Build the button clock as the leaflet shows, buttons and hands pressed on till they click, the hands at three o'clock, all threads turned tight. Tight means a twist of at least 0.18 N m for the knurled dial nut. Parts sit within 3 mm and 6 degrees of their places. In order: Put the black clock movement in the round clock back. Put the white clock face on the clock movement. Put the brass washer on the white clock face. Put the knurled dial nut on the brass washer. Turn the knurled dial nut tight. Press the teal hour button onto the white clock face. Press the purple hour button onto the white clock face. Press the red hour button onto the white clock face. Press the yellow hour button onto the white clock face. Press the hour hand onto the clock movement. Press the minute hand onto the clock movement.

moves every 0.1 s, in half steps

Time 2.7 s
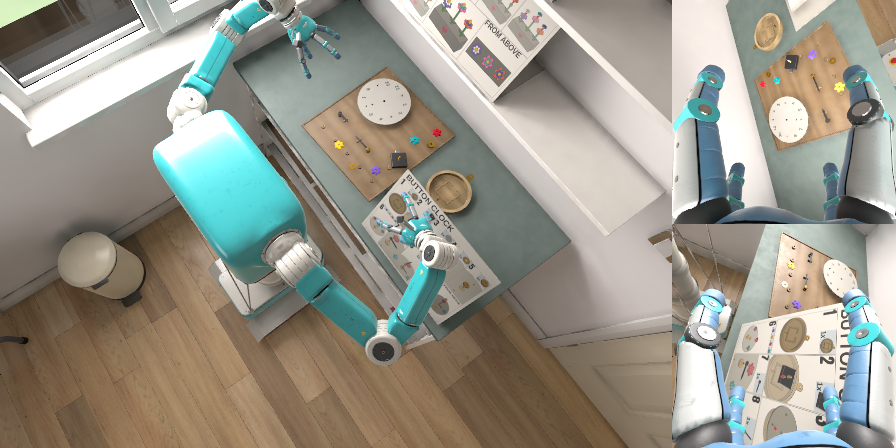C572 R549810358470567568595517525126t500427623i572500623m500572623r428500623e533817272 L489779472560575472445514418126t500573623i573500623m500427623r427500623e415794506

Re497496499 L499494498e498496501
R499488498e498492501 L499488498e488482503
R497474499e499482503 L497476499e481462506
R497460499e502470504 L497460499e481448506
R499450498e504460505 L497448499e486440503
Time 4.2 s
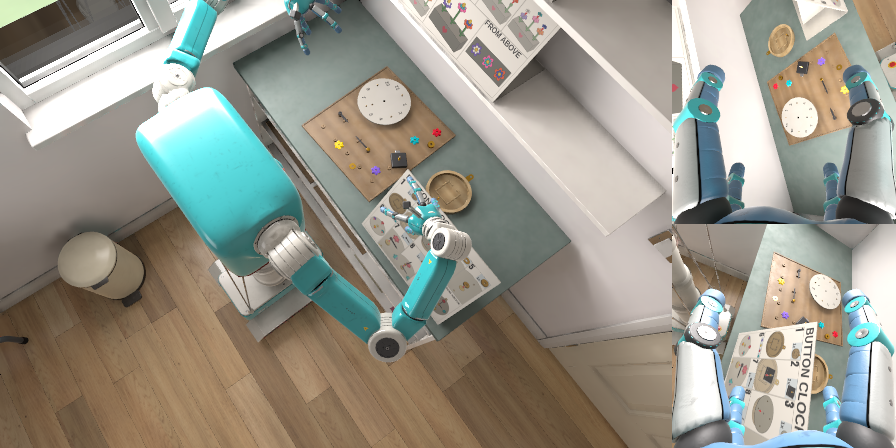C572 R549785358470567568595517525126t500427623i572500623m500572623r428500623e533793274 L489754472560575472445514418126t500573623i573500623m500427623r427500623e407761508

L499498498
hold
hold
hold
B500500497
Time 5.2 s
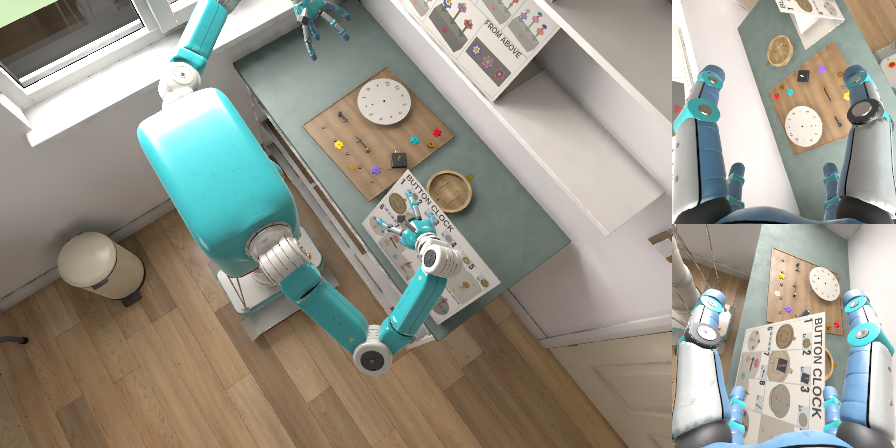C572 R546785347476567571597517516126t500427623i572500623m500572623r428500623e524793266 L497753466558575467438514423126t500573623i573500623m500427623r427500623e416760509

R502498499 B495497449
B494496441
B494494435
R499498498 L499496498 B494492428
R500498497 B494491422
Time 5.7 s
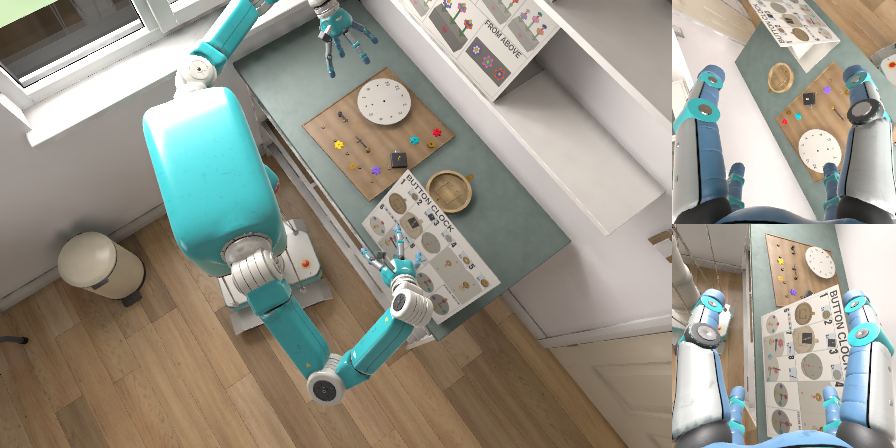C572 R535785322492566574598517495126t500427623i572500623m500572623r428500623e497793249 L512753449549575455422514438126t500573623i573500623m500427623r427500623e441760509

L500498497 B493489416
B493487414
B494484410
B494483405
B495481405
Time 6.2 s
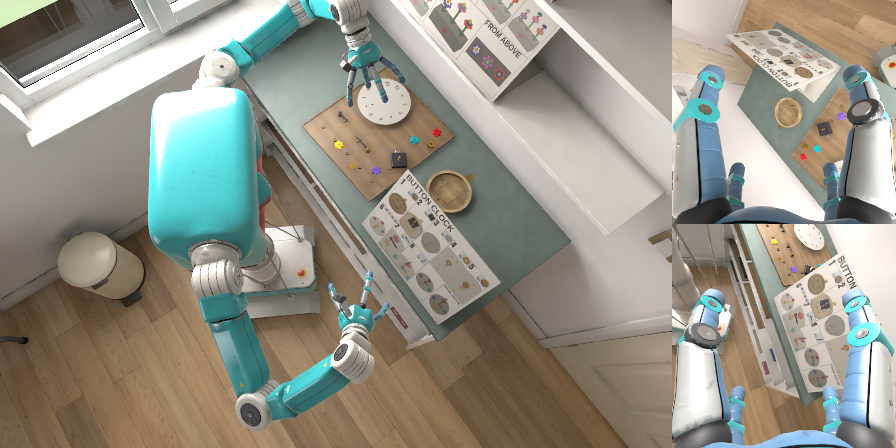C572 R512785294513566574593517468126t500427623i572500623m500572623r428500623e457793234 L526754422535575443408514462126t500573623i573500623m500427623r427500623e474760500

R497498500 B496479403
B497477410
B497474418
B497473421
B497470429
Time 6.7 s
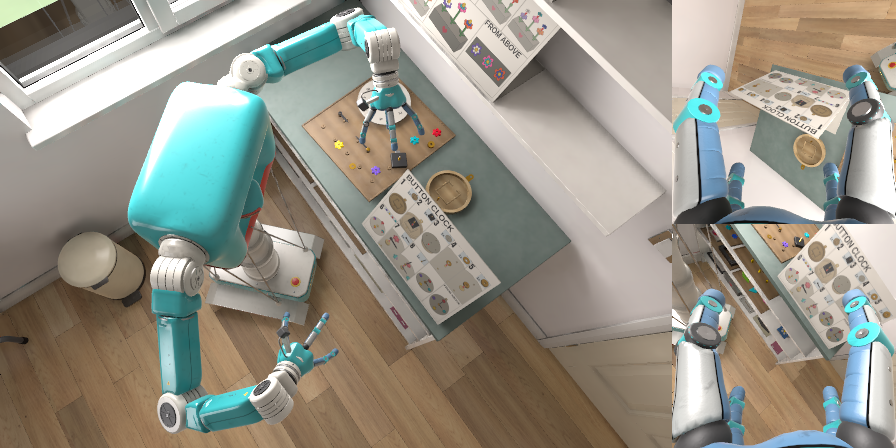C572 R483785272534566566579517442126t500427623i572500623m500572623r428500623e411793232 L535753390516575436401514491126t500573623i573500623m500427623r427500623e508760479

B497468437
B497466442
R502498500 B497465450
B497463459
L500498502 B497462467
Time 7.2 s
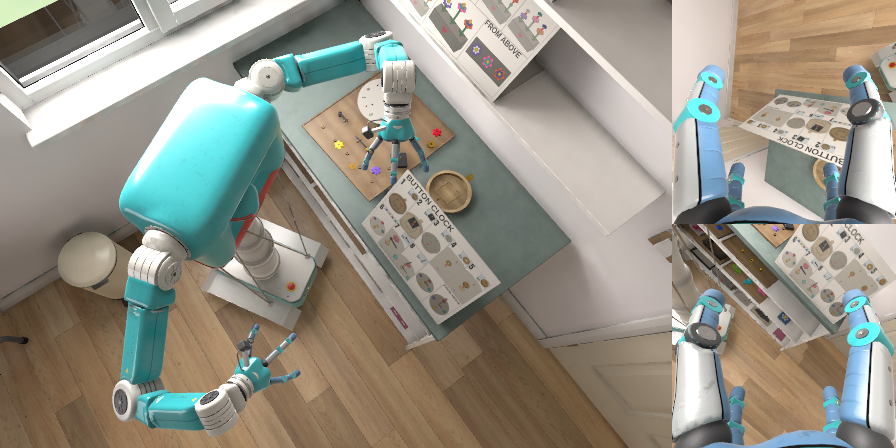C572 R463785263546566559567517428126t500427623i572500623m500572623r428500623e384793238 L536753370504575434402514510126t500573623i573500623m500427623r427500623e527760461

B498460476
B498459485
R502498500 L500498500 B499458498
B502458494
B509457483
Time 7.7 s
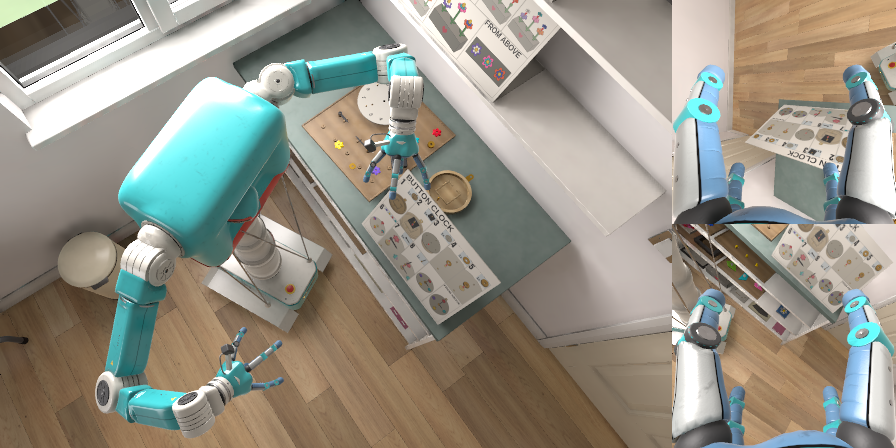C572 R455784260551567554560517422126t500427623i572500623m500572623r428500623e373793241 L536753360498575433403514519126t500573623i573500623m500427623r427500623e536760451

B517456477
B523457468
R502498498 B527457460
B528456459
B525454466
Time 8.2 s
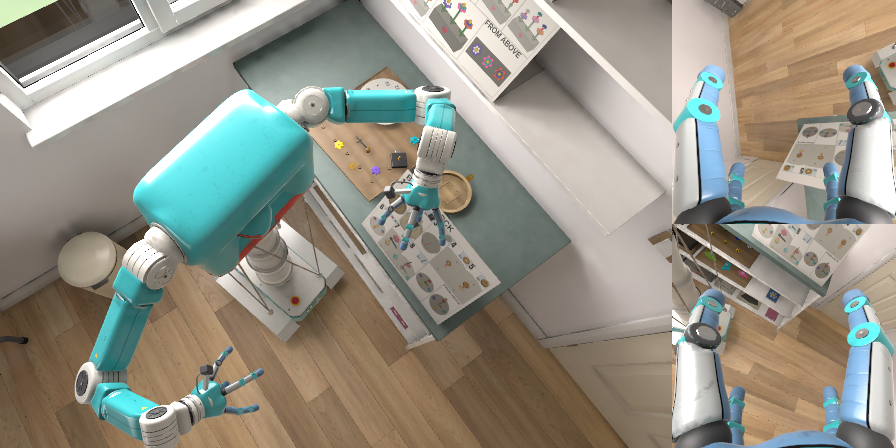C572 R444784246561567543543517411126t500427623i572500623m500572623r428500623e360793245 L545754327485575435409514538126t500573623i573500623m500427623r427500623e562760419

R500500498 B520453477
B513452492
hold
hold
R498494507
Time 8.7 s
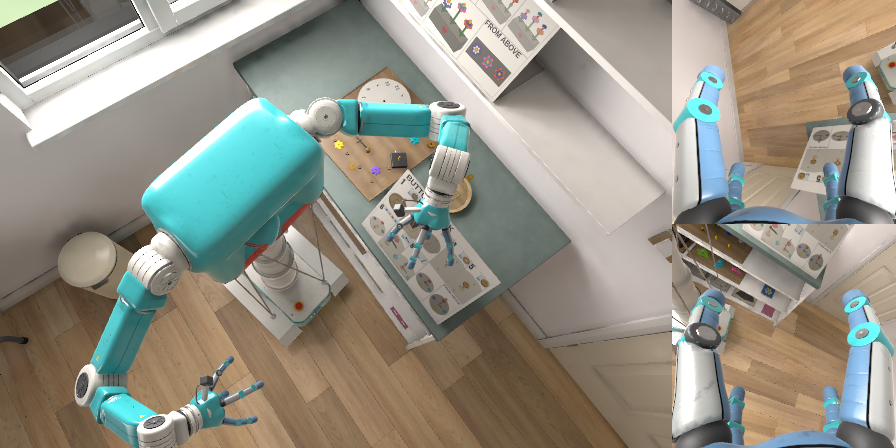C572 R446785242562566541541517410126t500427623i572500623m500572623r428500623e360793244 L548753320483575436410514541126t500573623i573500623m500427623r427500623e570760407

L498498502
R500500498
hold
hold
R497496503
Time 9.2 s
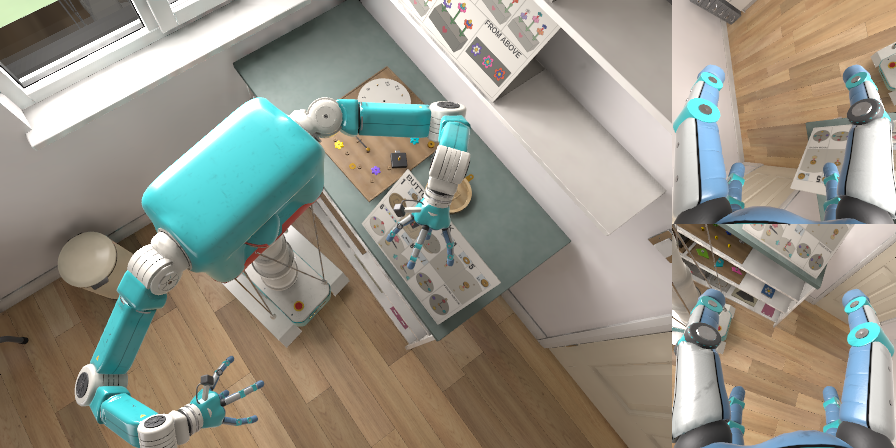C572 R446785242563567541540517410126t500427623i572500623m500572623r428500623e360793244 L548754320482575436410514541126t500573623i573500623m500427623r427500623e570760407

hold
hold
B500500500
hold
L502502500504496499500
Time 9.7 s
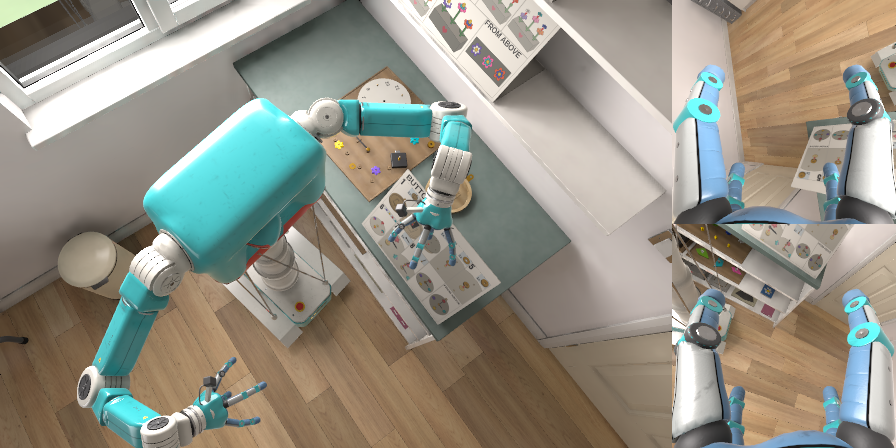C572 R447785241562567541540517410126t500427623i572500623m500572623r428500623e361793243 L550754319483575436410514541126t500573623i573500623m500427623r427500623e571760407

R492498502 L494504499507494496500e500484500
L485502505509492494500e499472506
R497496503 L494508510511486493500e498462517
L507516511513480495500e496460519
L509514512515478494500e495454522
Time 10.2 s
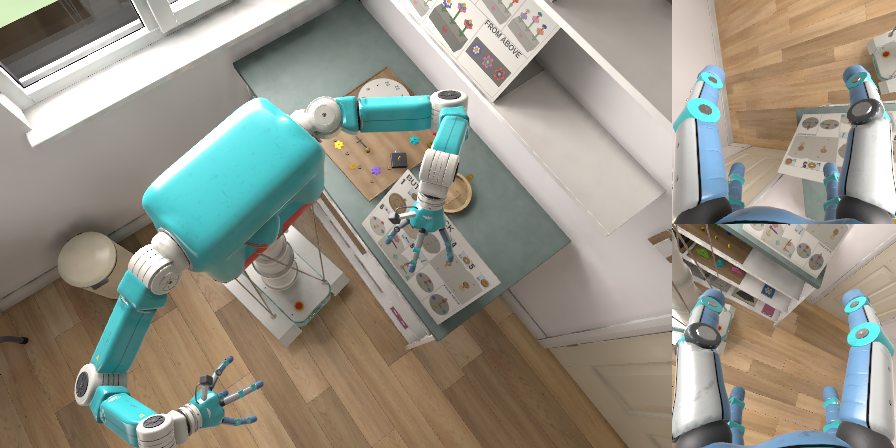C572 R445785242563567541540517410126t500427623i572500623m500572623r428500623e360793245 L549757321495582443406515530126t500573623i573500623m500427623r427500623e570752410

L509516521517474494500e492446527
R497498505 L513518530517468492500e489446533
L521520536515464493500e486448536
R502498500 L530522542513460495500e483450541
L534522550512456497500e480452546
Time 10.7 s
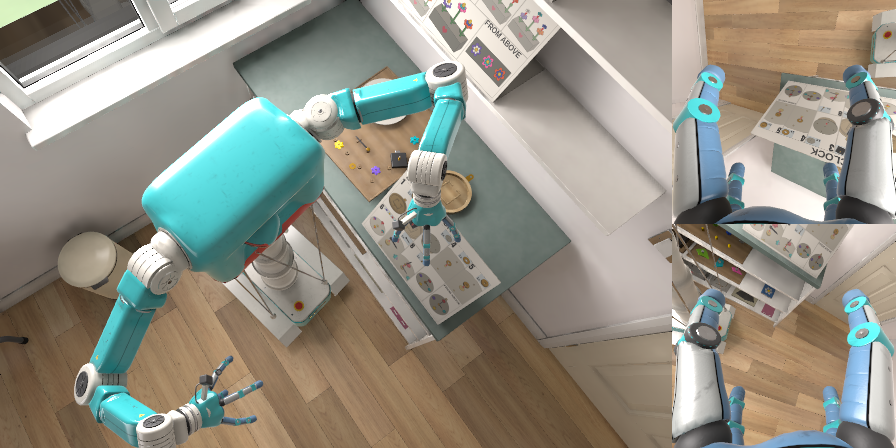C572 R445785242563567541540517410126t500427623i572500623m500572623r428500623e360793245 L555764331516589458402518500126t500573623i573500623m500427623r427500623e566738419

L536520557510454498500e476454549
L535520564508452498500e473458551
L536520568506450501500e473466553
L535520572503450503500e472474556
L529522573499452506500e470480556
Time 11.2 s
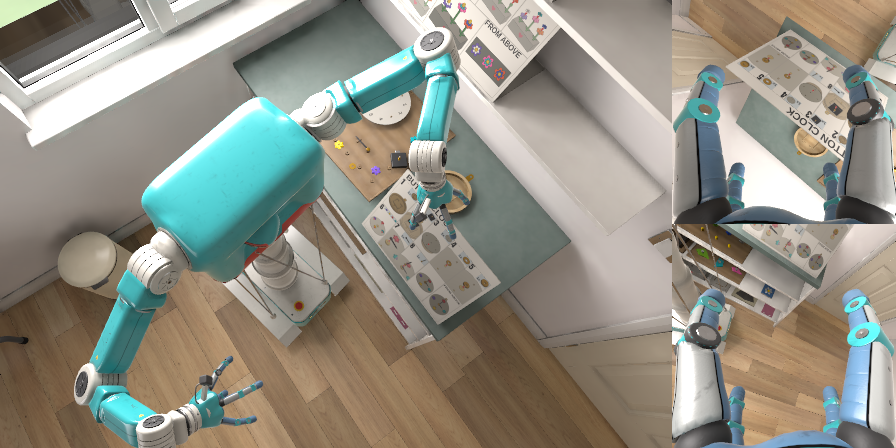C572 R445785242563566541540517410126t500427623i572500623m500572623r428500623e360793245 L566770349531591474412517456126t500573623i573500623m500427623r427500623e559727433

L523524573497452507500e471488554
L518524568498454509500e475496551
L510524561496458511500e476500547
L504524554494462512500e477504544
L501524549494466510500e480508539
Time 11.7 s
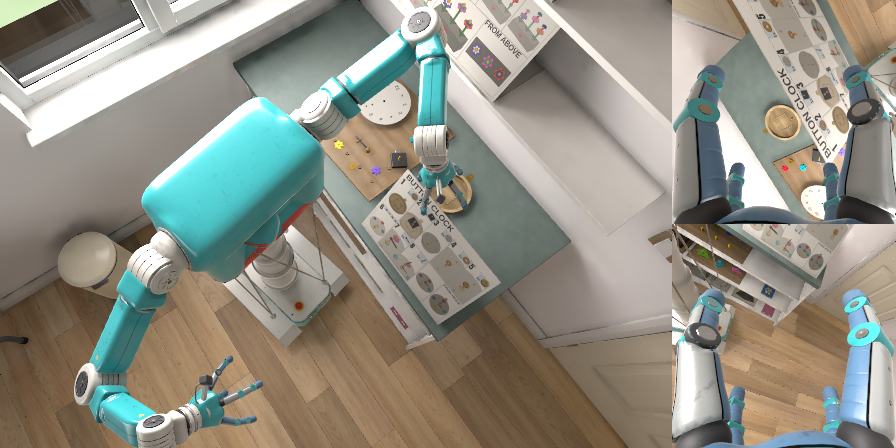C572 R445785242563566541540517410126t500427623i572500623m500572623r428500623e360793245 L569778367531593483436507424126t500573623i573500623m500427623r427500623e552726447

L497522542494472510500e483512533
L495520532494476510500e486512528
L495516524496480507500e488508521
L496510517497486505500
L497506513499492504500
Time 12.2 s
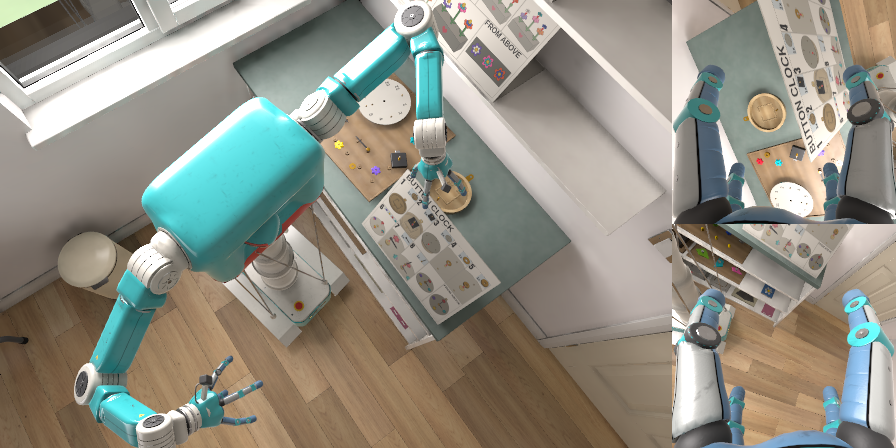C572 R445785242563566541540517410126t500427623i572500623m500572623r428500623e360793245 L568783374528595484451500413126t500573623i573500623m500427623r427500623e548729454

L497502507
hold
L498498500500500500500
hold
hold
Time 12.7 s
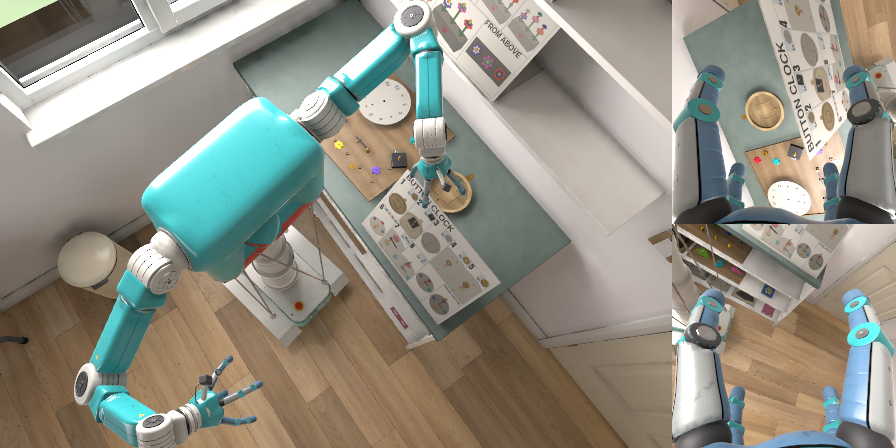C572 R445785242563567541540517410126t500427623i572500623m500572623r428500623e360793245 L568783374527595484451499413126t500573623i573500623m500427623r427500623e548730455

hold
hold
L499496502
hold
hold
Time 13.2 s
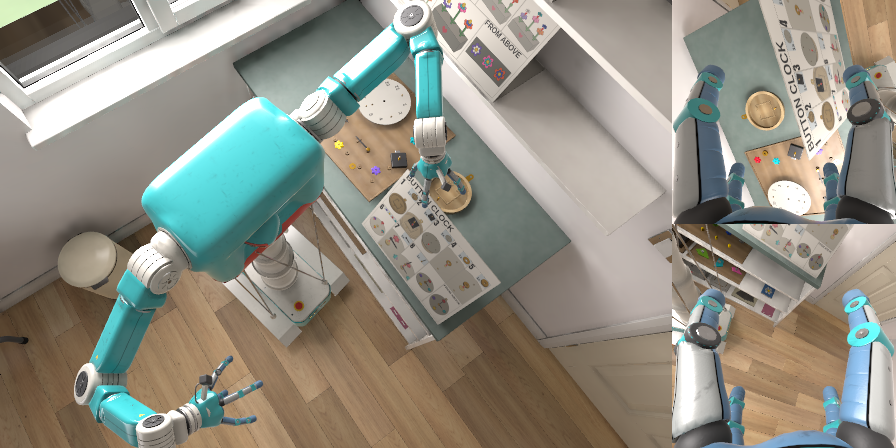C572 R445785242563567541540517410126t500427623i572500623m500572623r428500623e360793245 L568783375527595484451499413126t500573623i573500623m500427623r427500623e548730455

L500496500
hold
E501499
E512498
E531497
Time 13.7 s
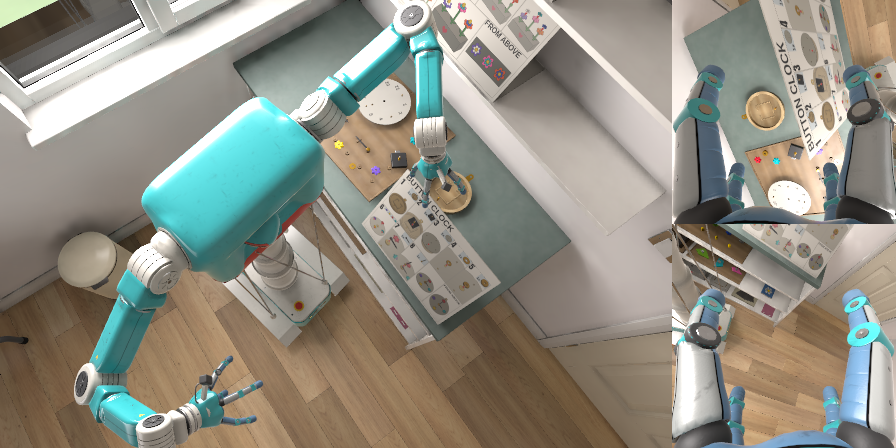C572 R445785242563567541540517410126t500427623i572500623m500572623r428500623e360793245 L568783374527595484451499413126t500573623i573500623m500427623r427500623e548730455

E557494
E584492
E610489
E632487
E650485
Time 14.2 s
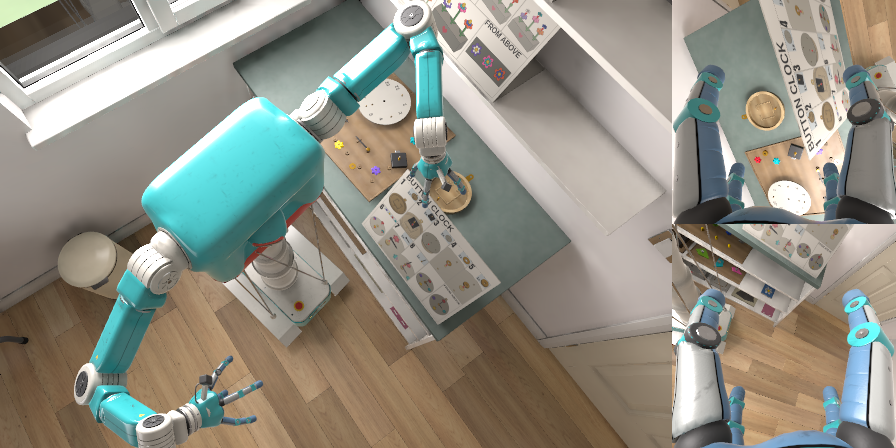C572 R445785242563567541540517410126t500427623i572500623m500572623r428500623e360793245 L568783374527595484451499413126t500573623i573500623m500427623r427500623e548730455

E662484
E669483
E670483
E666483
E656484
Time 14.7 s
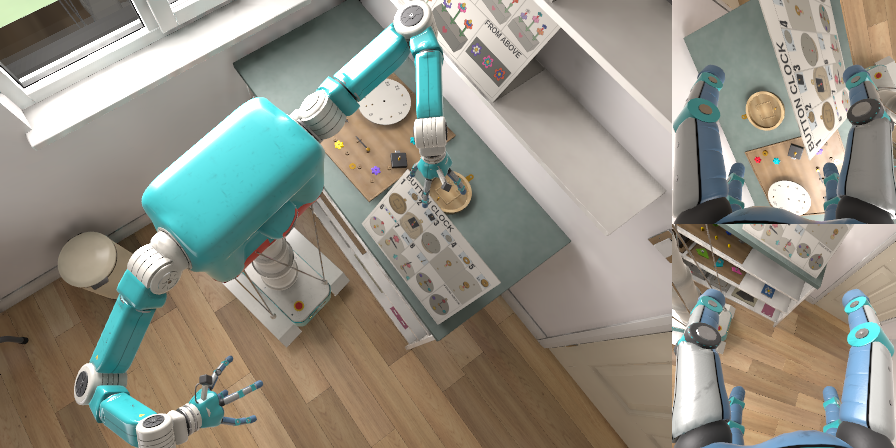C572 R445785242563567541540517410126t500427623i572500623m500572623r428500623e360793245 L568783374527595484451499413126t500573623i573500623m500427623r427500623e548730455

L498498501 E640486
E620488
E595491
E568493
E539496
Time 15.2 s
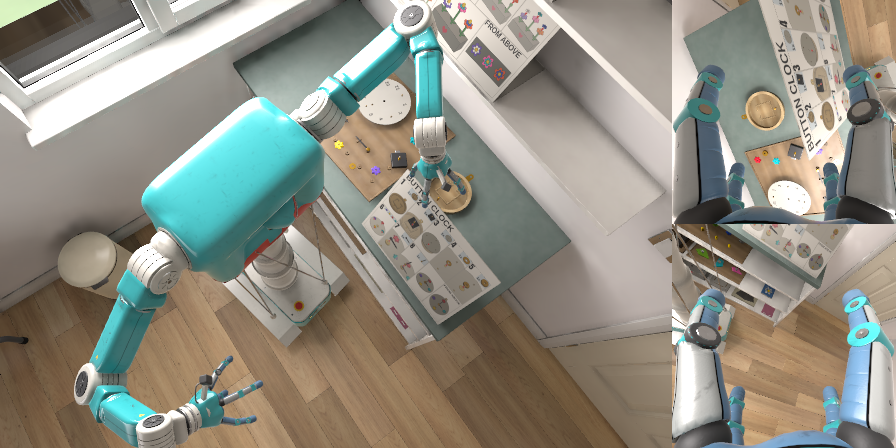C572 R445785242563567541540517410126t500427623i572500623m500572623r428500623e360793245 L568783374527595484451499413126t500573623i573500623m500427623r427500623e548730455

hold
hold
hold
hold
hold
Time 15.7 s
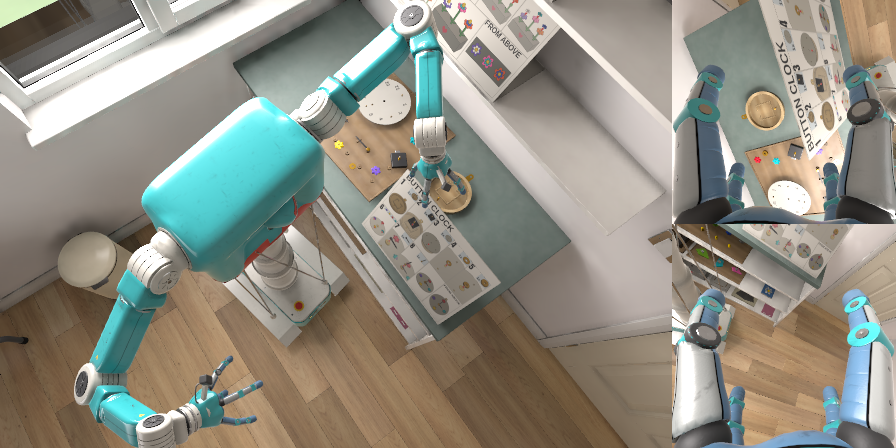C572 R445785242563567541540517410126t500427623i572500623m500572623r428500623e360793245 L568783374527595484451499413126t500573623i573500623m500427623r427500623e548730455

hold
R499498502 B499499501
B492499504
L499498502 B480499509
B467500510
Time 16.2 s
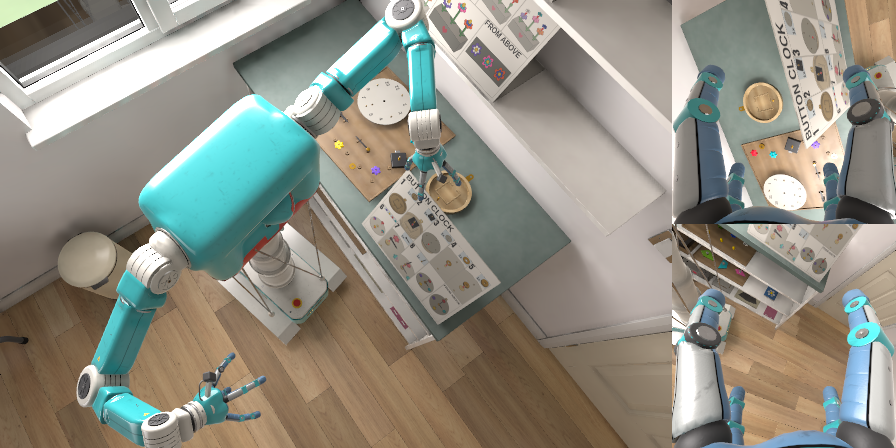C572 R445785246561567543543518412126t500427623i572500623m500572623r428500623e360793245 L563783382527595486455499411126t500573623i573500623m500427623r427500623e541730461

B456501511
B447501519
R499498502 L499496504 B442501526
B442502530
R499496502 B445502532
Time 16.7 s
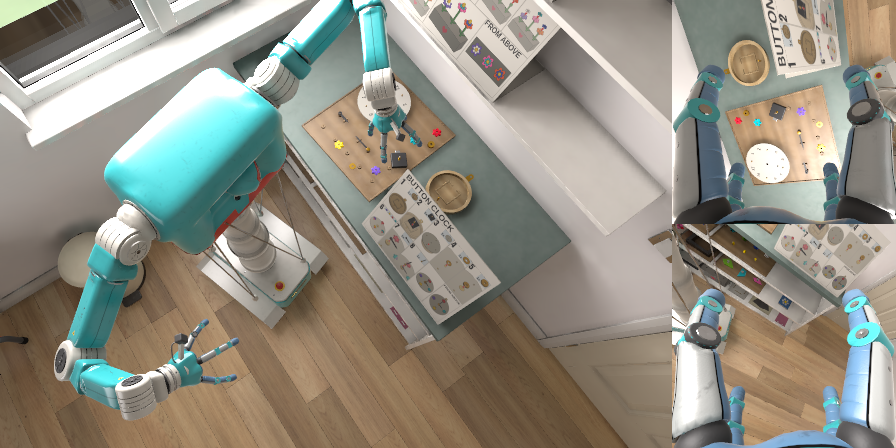C572 R429785266558567547549517415126t500427623i572500623m500572623r428500623e345793258 L537783410529595487461499408126t500573623i573500623m500427623r427500623e512730486

B451502532
B461502528
B474502521
B488502514
L505500494
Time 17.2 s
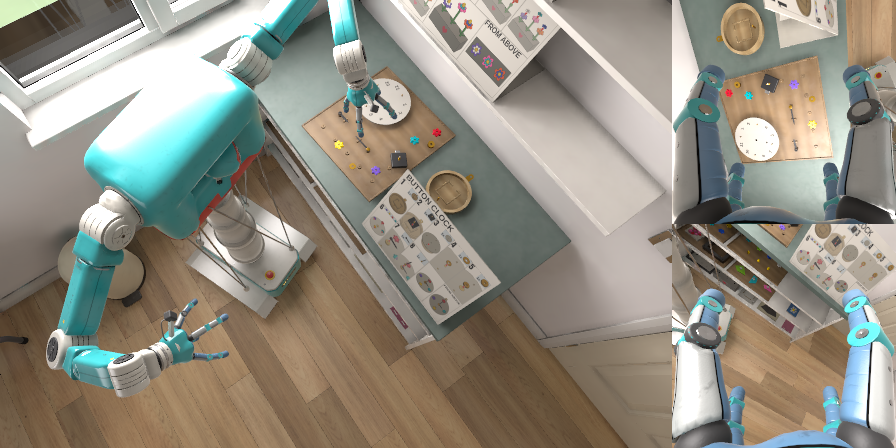C572 R424784277555566550554517418126t500427623i572500623m500572623r428500623e340793265 L523782427530595489466499406126t500573623i573500623m500427623r427500623e491730503

R507502495
hold
hold
hold
hold
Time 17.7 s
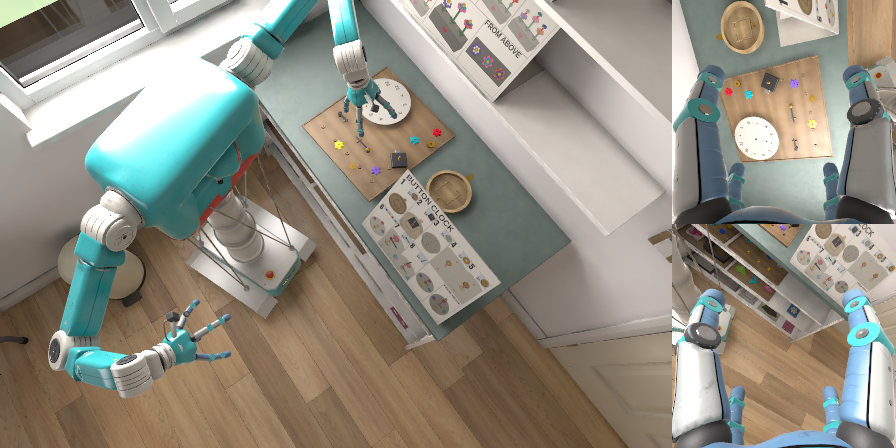C572 R425785276555566550555517418126t500427623i572500623m500572623r428500623e341793264 L523783428529595489467499406126t500573623i573500623m500427623r427500623e490730503

L504500497
hold
hold
B500500500
hold
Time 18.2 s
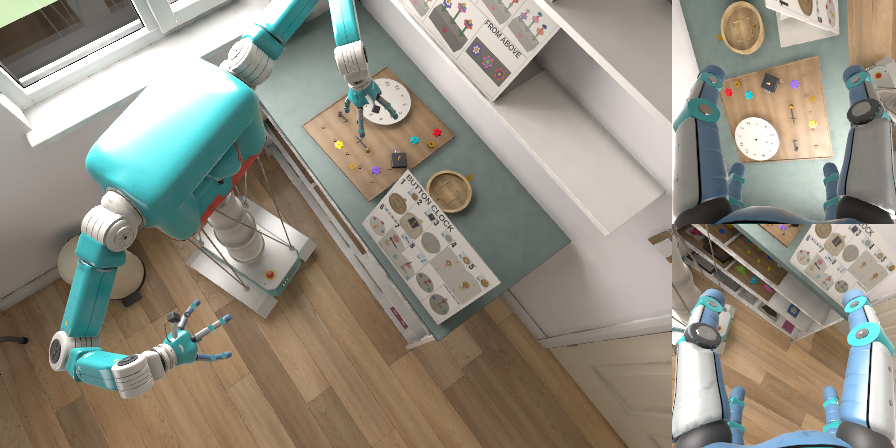C572 R425785276555567551555517418126t500427623i572500623m500572623r428500623e341793264 L524783427529595489467499406126t500573623i573500623m500427623r427500623e490730503

Le504510502
hold
Le506512501
hold
Le504510500
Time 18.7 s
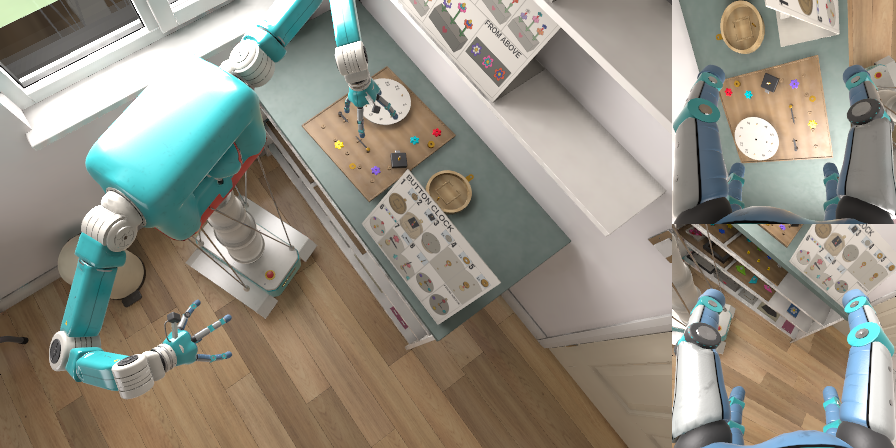C572 R425785276555567551555517418126t500427623i572500623m500572623r428500623e341793264 L524783427529595489467499406126t500573623i573500623m500427623r427500623e492732504

hold
Le506514501
hold
Le506516501
hold
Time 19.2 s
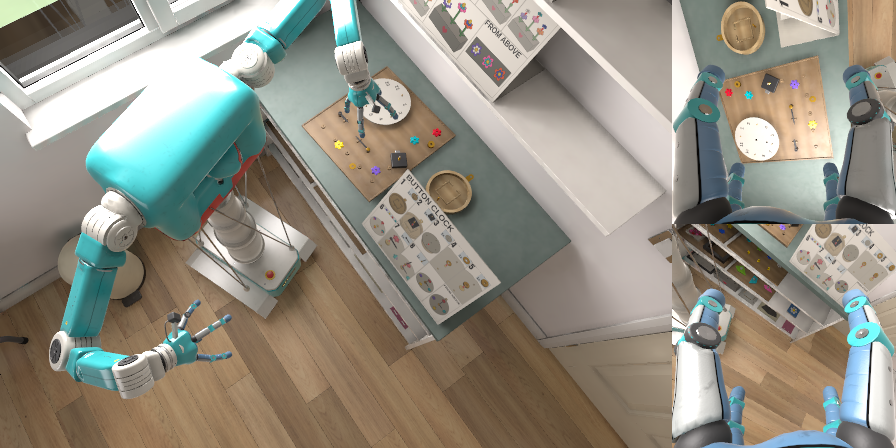C572 R425785276555566551555517418126t500427623i572500623m500572623r428500623e341793264 L524783427529595489467499406126t500573623i573500623m500427623r427500623e493735504

Le504512500
hold
Le507516499
Le509520500
Le509520500
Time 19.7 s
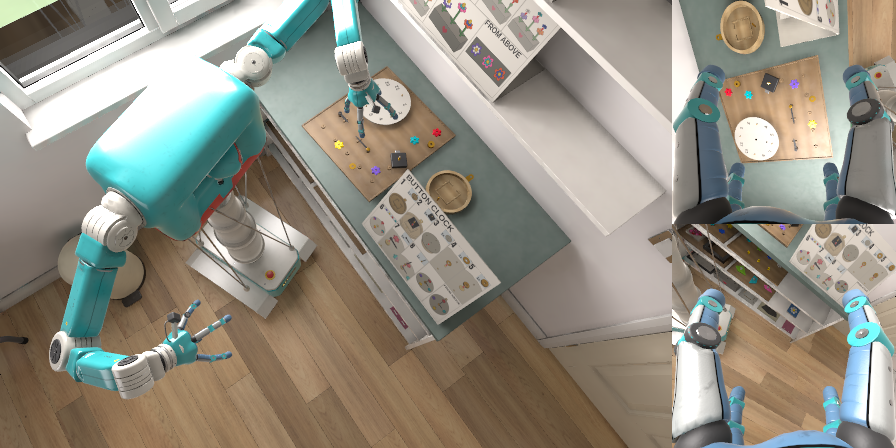C572 R425785276555567551555517418126t500427623i572500623m500572623r428500623e341793264 L524783427529595489467499406126t500573623i573500623m500427623r427500623e494739504

Le510520498
Le512526499
Le513528497
Le516536495
Le520544492
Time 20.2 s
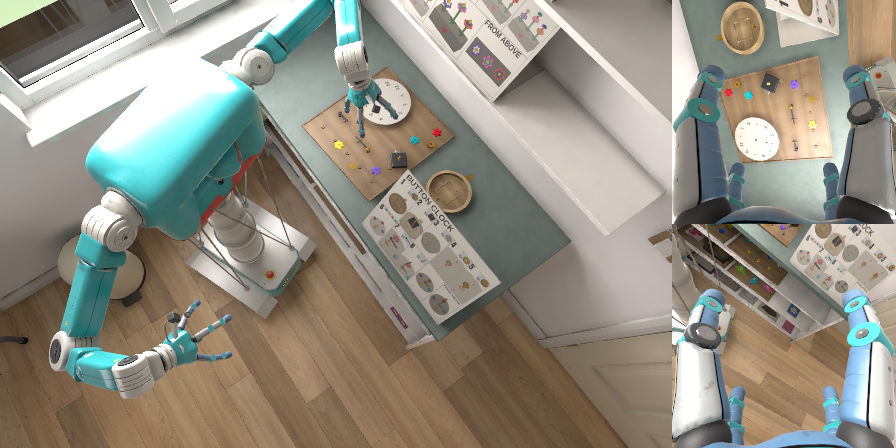C572 R425785276555566551555517418126t500427623i572500623m500572623r428500623e341793264 L524783427529595489467499406126t500573623i573500623m500427623r427500623e498746503

Le521550488
Le525558481
Le525564481
Le517544484
hold
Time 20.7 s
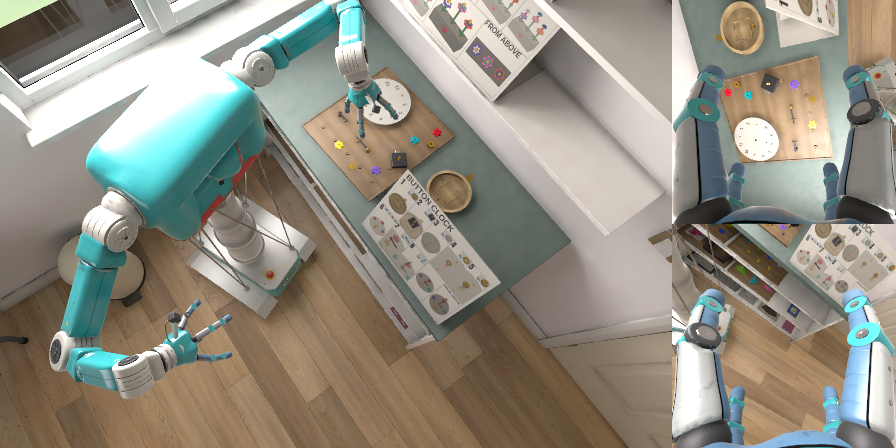C572 R426785276555567551555517418126t500427623i572500623m500572623r428500623e341793264 L524783427529595489467499406126t500573623i573500623m500427623r427500623e503761499

hold
hold
hold
L507514504498492504500t500496500i496500500m500504500r504500500e494498508
L515532505495482506500t500488500i488500500m500512500r512500500e487492513
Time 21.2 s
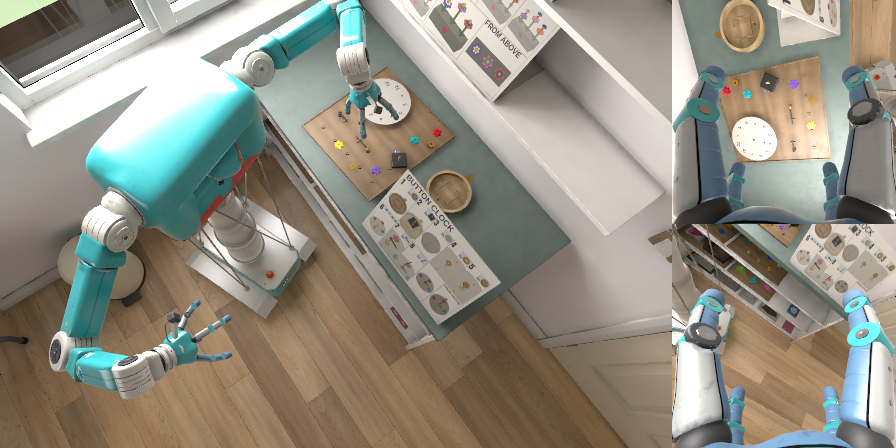C572 R425785276555566551555517418126t500427623i572500623m500572623r428500623e341793264 L525785427528595489471498404126t500571623i570500623m500430623r430500623e503761500

L521550511494468508500t500488500i488500500m500512500r512500500e485498517
Re500504500 L527566518492456512500t500490500i489500500m500511500r511500500e484516519
L529574528489448512500t500493500i489500500m500511500r511500500e482524522
L530576533488444510500t500495500i489500500m500511500r511500500
L531580531490444511500t500495500i489500500m500511500r511500500
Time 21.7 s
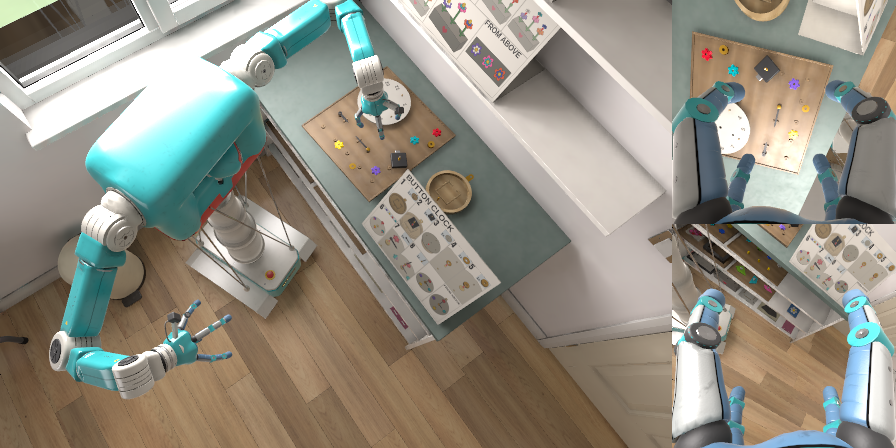C572 R425785276555566551555517418126t500427623i572500623m500572623r428500623e341793264 L533805434522597492517488402095t500556624i552500623m500448624r448500624e498764505

L534582522491444513500t500495500i489500500m500511500r511500500
L542588510494442513500t500493500i496500500m500504500r504500500
L546590505494442513500t500492500i495500500m500505500r505500500
L546590503494444513500t500491500
L544590502496444512500t500494500i485500498m500515498r515500498
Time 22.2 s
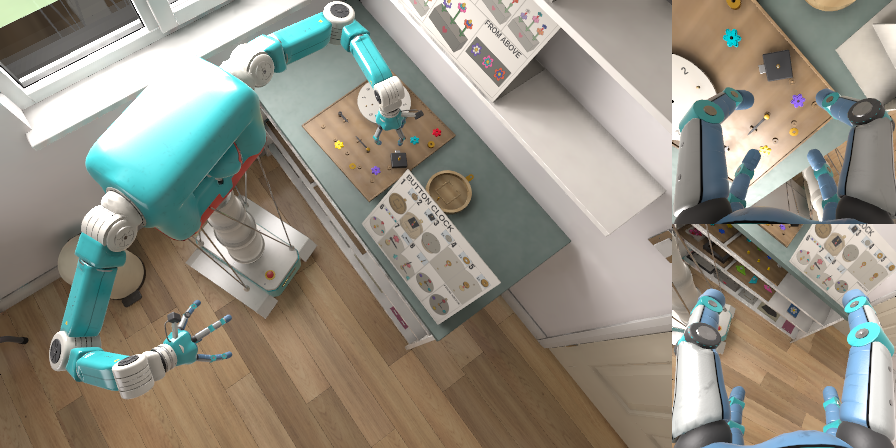C572 R425785276555567551555517418126t500427623i572500623m500572623r428500623e341793264 L545831437513599496567488427076t500545624i544500623m500456623r456500623e500779502

L543590499497442510500t500501500i499500500m500501500r501500500
L543592499498442513500t500495499i495500499m500505499r505500499
L541592498500444513500t500499499i506500500m500494500r494500500
L537588498501448512500t500498500i504500500m500496500r496500500
L527576500501460507500t500501500
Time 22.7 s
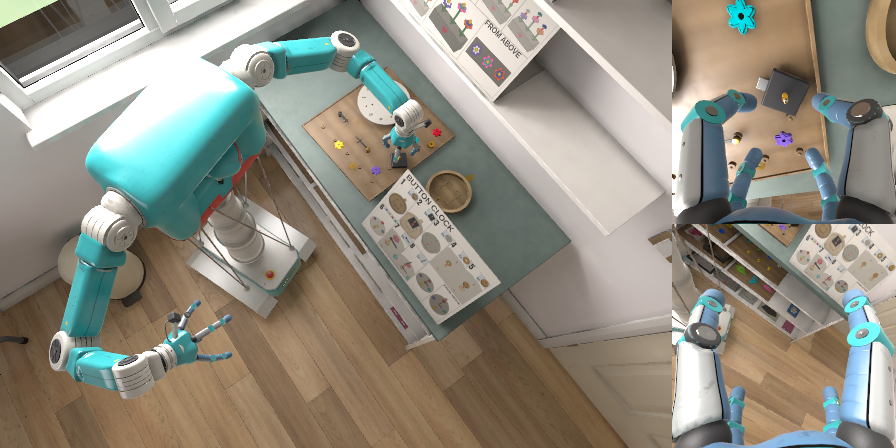C572 R426785276555567551555517418126t500427623i572500623m500572623r428500623e341793264 L555856437502600499596498471071t500543623i542500623m500458623r458500623e503795489

L517558502502472505500
L508530502501486503500
hold
hold
hold
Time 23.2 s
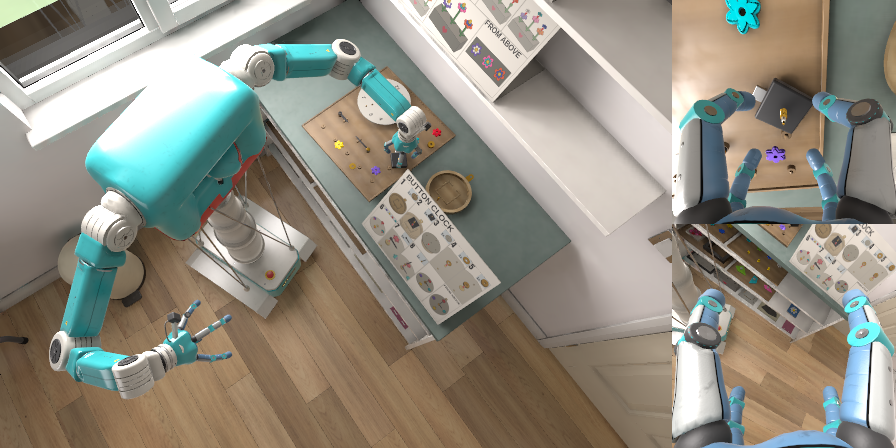C572 R425785276555567551555517418126t500427623i572500623m500572623r428500623e341793264 L557862437500600500598500479073t500543623i543500623m500457623r457500623e503799484

L500502500
L500508500
L497518501500498500500
L497528501
L497532501
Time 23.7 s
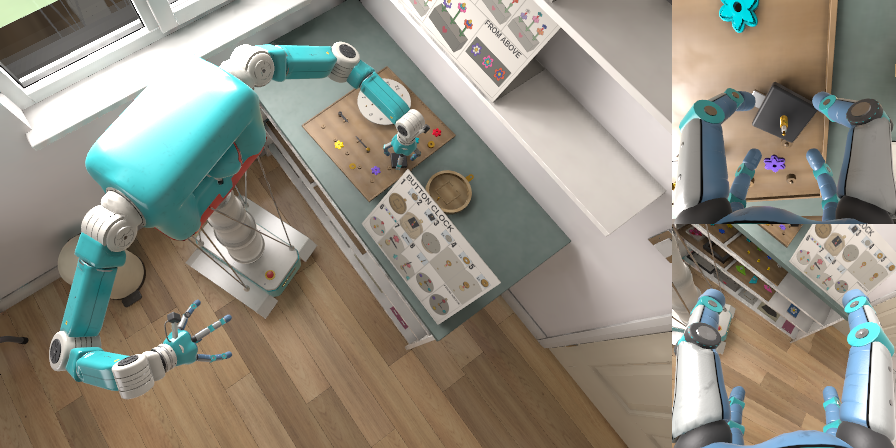C572 R425785276555567551555517418126t500427623i572500623m500572623r428500623e341793264 L557868437500600500598500480073t500543623i543500623m500457623r457500623e503801483

L500530500
L500524500
L500516500e495516493
L499510502
L497508501
